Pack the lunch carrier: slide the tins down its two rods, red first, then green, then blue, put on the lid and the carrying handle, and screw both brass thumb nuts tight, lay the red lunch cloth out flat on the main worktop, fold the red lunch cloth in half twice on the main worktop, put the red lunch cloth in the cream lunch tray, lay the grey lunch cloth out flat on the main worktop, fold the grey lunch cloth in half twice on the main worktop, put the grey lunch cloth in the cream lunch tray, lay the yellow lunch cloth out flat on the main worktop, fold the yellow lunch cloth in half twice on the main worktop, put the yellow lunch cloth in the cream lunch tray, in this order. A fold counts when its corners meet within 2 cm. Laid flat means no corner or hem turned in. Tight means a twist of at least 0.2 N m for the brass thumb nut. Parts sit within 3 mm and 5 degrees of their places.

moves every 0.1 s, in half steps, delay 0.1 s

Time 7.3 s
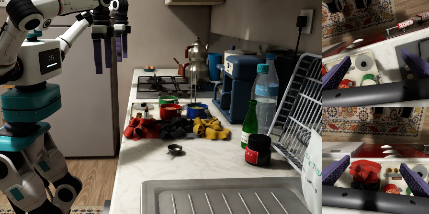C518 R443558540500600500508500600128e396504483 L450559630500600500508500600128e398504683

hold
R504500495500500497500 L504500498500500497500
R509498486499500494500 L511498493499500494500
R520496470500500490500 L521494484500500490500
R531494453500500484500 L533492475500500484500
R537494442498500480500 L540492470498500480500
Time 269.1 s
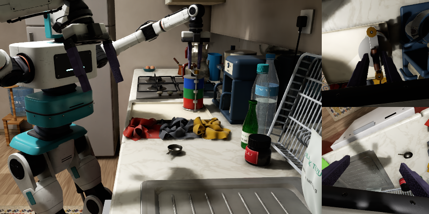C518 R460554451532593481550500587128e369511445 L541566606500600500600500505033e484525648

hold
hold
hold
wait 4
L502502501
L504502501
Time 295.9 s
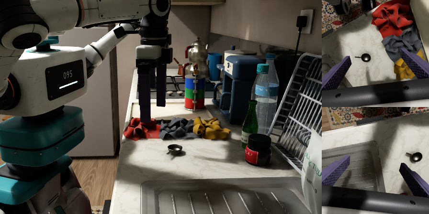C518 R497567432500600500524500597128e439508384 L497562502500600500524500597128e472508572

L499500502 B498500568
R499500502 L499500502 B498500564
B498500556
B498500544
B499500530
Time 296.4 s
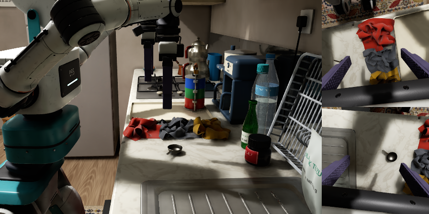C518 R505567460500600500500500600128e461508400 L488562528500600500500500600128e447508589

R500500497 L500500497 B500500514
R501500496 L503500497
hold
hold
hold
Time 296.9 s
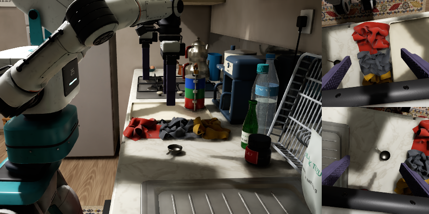C518 R506567466500600500494500600128e465508403 L485562532500600500494500600128e441508592

L500500500
hold
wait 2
R502508504500498500497
R504520508500494500487
R506536512500490500500
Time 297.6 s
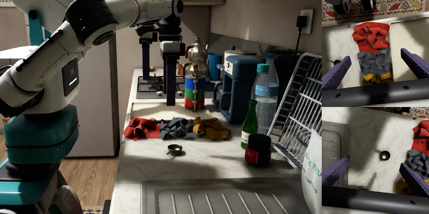C518 R506568466500600500494500600128e466509403 L485562532500600500494500600128e441508592

R507548516500486500489
R509556520500484500500
R511558522500484500489
R510558523500484500500
R510558523500482500490e516520518
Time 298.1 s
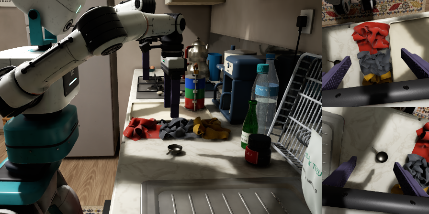C518 R509581471500600500481500598094e470515406 L485562532500600500494500600128e441508592

R511558522500482500500
R511558522501484498489
R511558522501484498500
R509558520500484500500
R507560513500490500500
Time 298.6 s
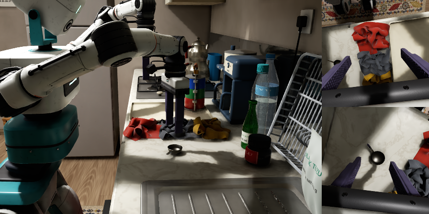C518 R511597477500600500465500594073e476522411 L485562532500600500494500600128e441508592

R502562507501496498497
R502560501
R501556498500500500500e507520503
R500542500
R499526502
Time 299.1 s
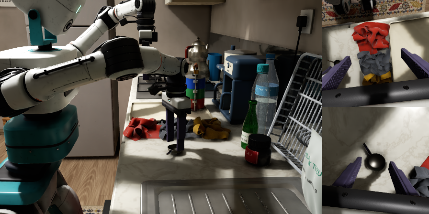C518 R512613479500600500461500592070e479530413 L485562532500600500494500600128e441508592

R500512500
hold
hold
hold
R500498500500500500497
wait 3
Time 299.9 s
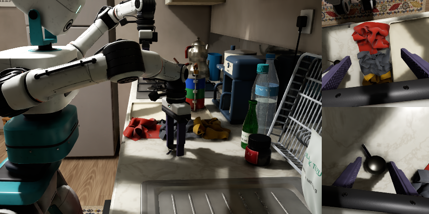C518 R512617479500600500461500592070e479531414 L485562532500600500494500600128e441508592

R500500500500500500497
hold
R500500500500500500497
hold
R500500500500500500497
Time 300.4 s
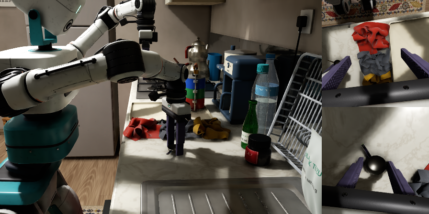C518 R512617479500600500461500592061e479531414 L485562532500600500494500600128e441508592

hold
R500500500500500500497
hold
R500500500500500500497
hold
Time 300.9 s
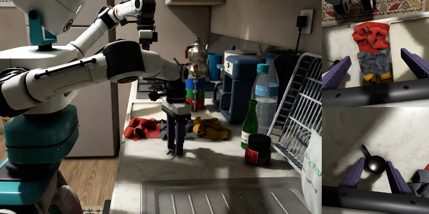C518 R512617479500600500461500592055e479531414 L485562532500600500494500600128e441508592

R500500500500500500497
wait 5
R500492497
R499480494
R500462487
R502452478500502500500
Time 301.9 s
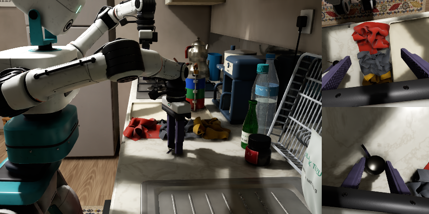C518 R512615478500600500461500592051e479530413 L485562532500600500494500600128e441508592

R506468458500510500500
R509488441500516500500
R511500432500518500500e483494451
R511500432500520500500
R511500432500520500500
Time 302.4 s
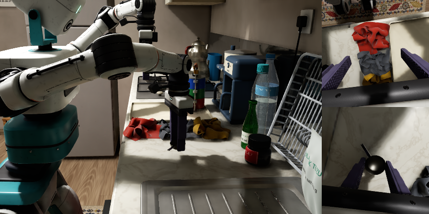C518 R514608466500600500470500595051e475527403 L485562532500600500494500600128e441508592

R513500430499520502500
R511500432499520502500
R511500432500520500500
R511500432500518500500e477500458
R513500430500518500500e478498464
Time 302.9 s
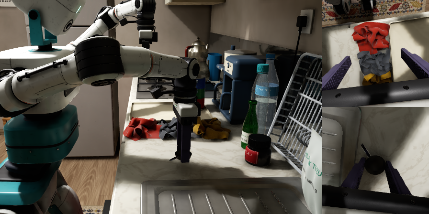C518 R517608447500600500489500599051e470528389 L485562532500600500494500600128e441508592

R511500432498520499500
R511500432497520500500
R511498432499520502500
R511500432500520500500
R513500430500520500500
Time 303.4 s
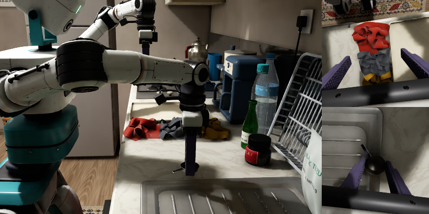C518 R521608428500600500508500600051e464529380 L485562532500600500494500600128e441508592

R511500432500518500500
R511500432498518499500
R511500432498520499500e482502481
R513500433500520500500e483500483
R512504435500518500500
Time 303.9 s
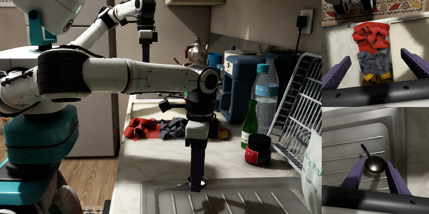C518 R524608409500600500526500597051e459531372 L485562532500600500494500600128e441508592

R508520439
R505534450
R503530464
R502518478
R500508490
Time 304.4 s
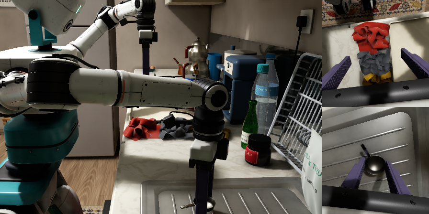C518 R526613394500600500534500594051e456535368 L485562532500600500494500600128e441508592

R500502497
R500500500
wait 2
R500502500
R500504500
R500506500
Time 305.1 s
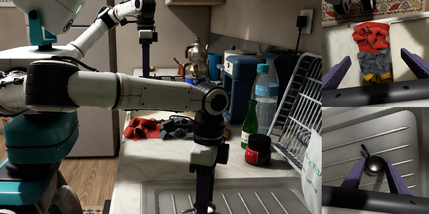C518 R526614393500600500534500594051e456535368 L485562532500600500494500600128e441508592

hold
R500504500
R500506500
R500506500
R500504500
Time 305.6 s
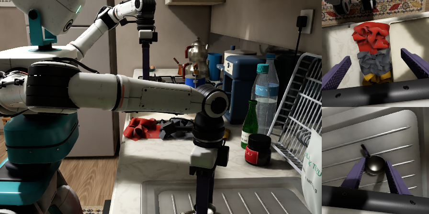C518 R526616393500600500533500594051e456536368 L485562532500600500494500600128e441508592

R500504500
R500506500
hold
R499504502
R499504502500502500500
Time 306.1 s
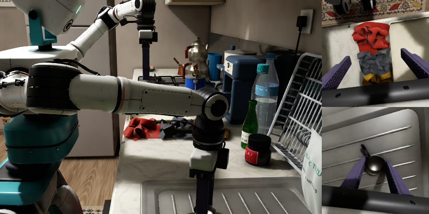C518 R526617393500600500534500594051e456536368 L485562532500600500494500600128e441508592

hold
hold
R500504500502500501519
hold
hold
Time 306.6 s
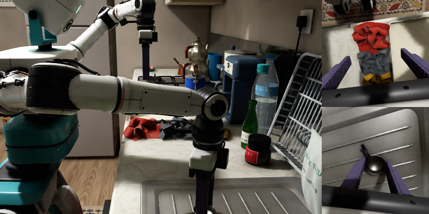C518 R526617393500600500534499594051e456537368 L485562532500600500494500600128e441508592

hold
hold
R500498500
hold
hold
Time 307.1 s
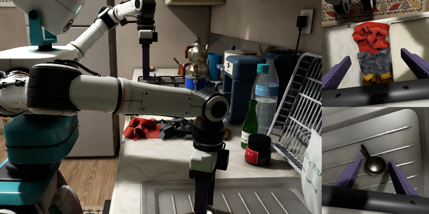C518 R526618393500600501534499594070e456537368 L485562532500600500494500600128e441508592

hold
R500490500 L499504502500500500497
R500478500 L496510505500500500489
R500460500 L492516509
R499446502 L488522511500500500480
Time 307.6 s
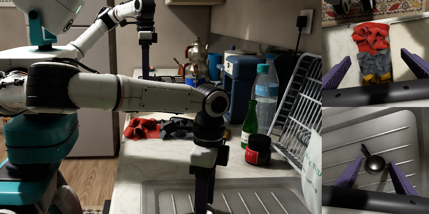C518 R526614393500600501534499594070e456536368 L485563533500600500494500600122e441508592

R496446512499498502500e497472507 L488526511
R490456525499496502500 L489526514500500500491
R482472545500494500500 L489526514
R476484558500492500500 L487526513500500500492
R475490562500492500500 L487526513
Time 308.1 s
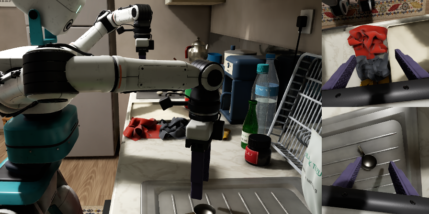C518 R523603400500600500531500595070e455530369 L482571536500600500494500600091e439512597

R474490564500492500500 L489528514500500500491
R474490564500492500500 L489528514
R475490562500492500500 L487528513500500500491
R475490562502492501500e510482519 L487526513
R474488564502492501500 L487526513500500500491
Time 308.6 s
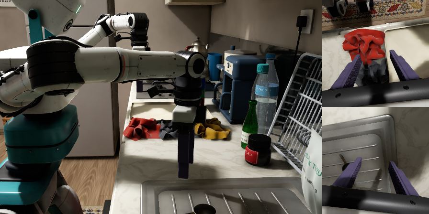C518 R516600418501600500524500597070e456528371 L478578540500600500494500600073e436516602

R474488564502492501500 L489526514e487508513
R475490562502492501500 L489528514500500500492
R474490561500492500500 L487526513
R474490564500490500500 L487528513500500500491
R474488564500490500500 L489526514
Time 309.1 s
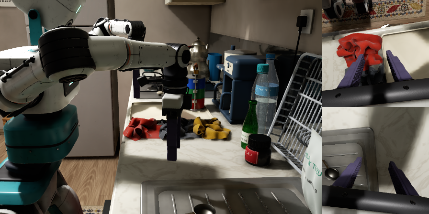C518 R509597435500600500516500599070e459523378 L475586544501600500494500600048e433519606

R475490562502492501500e515480533 L489526514502500501491
R475490562502492501500 L487526513
R474490561500492500500 L488528511
R472490563500492500500 L492530509
R475490562502492501500 L495530506
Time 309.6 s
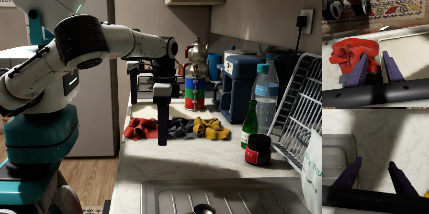C518 R502594452500600499508501600070e464518387 L472593547500600501494499600038e431524610

R475490562502492501500 L495530503
R474490564500492500500e512482546 L496532502500500500497
R474488564500492500500e509480549 L499532502
R475488562502492501500e511486547 L499532502
R476490561502492501500e509488546 L497532500
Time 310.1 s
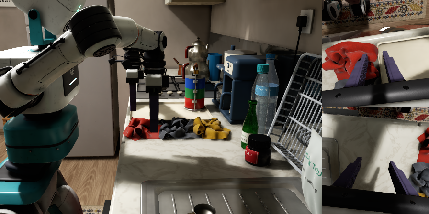C518 R494591470500600499500501600070e468514399 L471602548500600501494499600038e431527611

R474490561500492500500 L496532502
R471490561500492500500 L497532503
R468494559 L499530502
R464498553 L497530500
R464498548 L497528500e502506501
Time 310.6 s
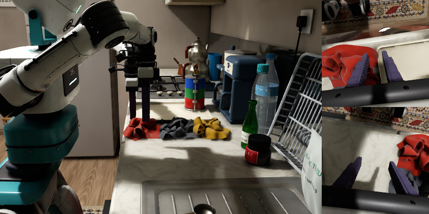C518 R486589486500600499494501600070e470511413 L470611548500600501494499600035e432531612

R471498536501498498500 L499522502e502504501
R480500522 L500514500e502502501
R491502511502500501500 Le499500502
hold
hold
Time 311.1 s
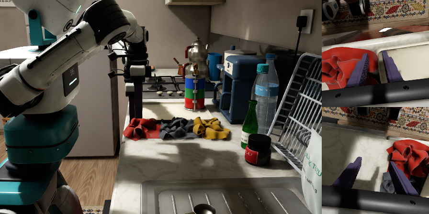C518 R481589493500600500494500600070e470510420 L470615549500600501494499600035e433532612

hold
L500500500500500500465
hold
hold
hold
hold
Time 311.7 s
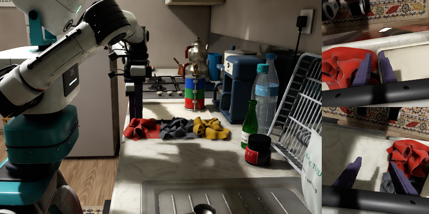C518 R481589493500600500494500600070e470510420 L470615549500600501494499600010e433532612

hold
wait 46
L500494500
L500486500
R498498499 L502470501
L503458503498500499500
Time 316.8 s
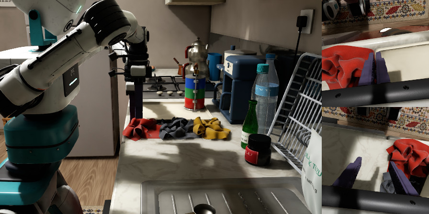C518 R481589493500600500494500600070e470510420 L470613549499600500494500600005e432532612

L505454504
L505454504
L506452505
L506452505
L508454506e490478497
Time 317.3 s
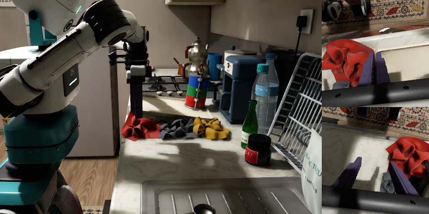C518 R481589493500600500494500600070e470510420 L471601550499600499494501600005e430529612

L511454509e493480497
L512454510e495486496
L512456510
L514458511
L512460510
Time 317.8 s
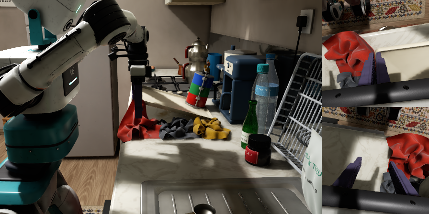C518 R481589493500600500494500600070e470510420 L473589551499600499495501600005e428525612

L511470509
L508482506
hold
L503496505
hold
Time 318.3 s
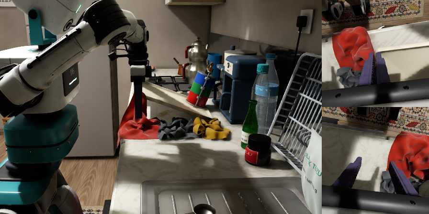C518 R481589493500600500494500600070e470510420 L474584552499600499496501600005e428524611

hold
hold
hold
hold
hold
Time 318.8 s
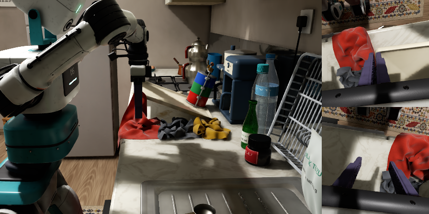C518 R481589493500600500494500600070e470510420 L474583553499600499496501600005e427524611

L503504503
L502508501
L500514500
L498520499
L496524499
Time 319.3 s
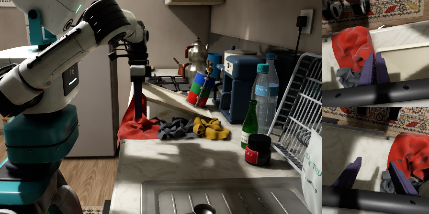C518 R481589493500600500494500600070e470510420 L474585552500600499495501600005e427524611

L496524499
L496524499
L497524497
L495524496
L494524498
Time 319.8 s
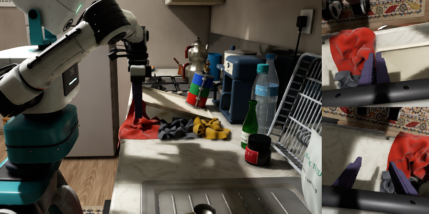C518 R481589493500600500494500600070e470510420 L473591551501600499495501600005e428526612

L494522498e501500498
L493522497e503498497
L494520495
L494520495
L494522495
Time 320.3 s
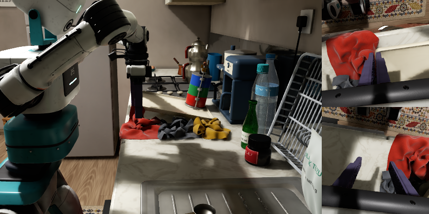C518 R481589493500600500494500600070e470510420 L472598550501600500495500600005e428527612

L494522495
L494520495
L495520496
L495522496
L495522496
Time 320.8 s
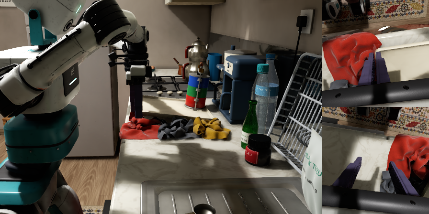C518 R481589493500600500494500600070e470510420 L471604550501600500494500600005e430529612

L495520496
L495520496
L495518496
L497518495
L500514497
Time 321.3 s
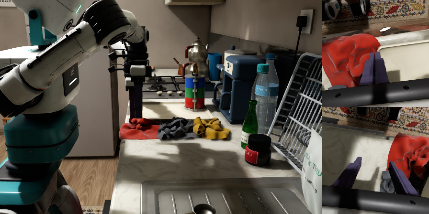C518 R481589493500600500494500600070e470510420 L470610549500600500494500600002e431531612

L500510500
hold
hold
hold
hold
L500504500
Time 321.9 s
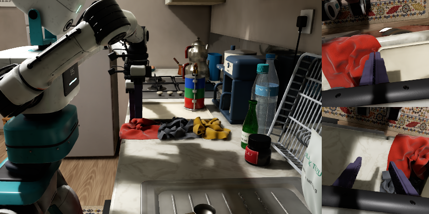C518 R481589493500600500494500600070e470510420 L470612548500600500494500600002e432532612

L500506500
L500508500
L500508500
L500508500
L500508500
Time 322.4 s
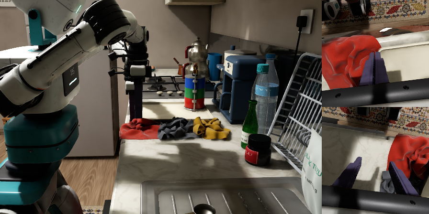C518 R481589493500600500494500600070e470510420 L470613548500600500494500600002e432532612

L500510500e501498498
L500512500e501498498
hold
hold
hold
hold
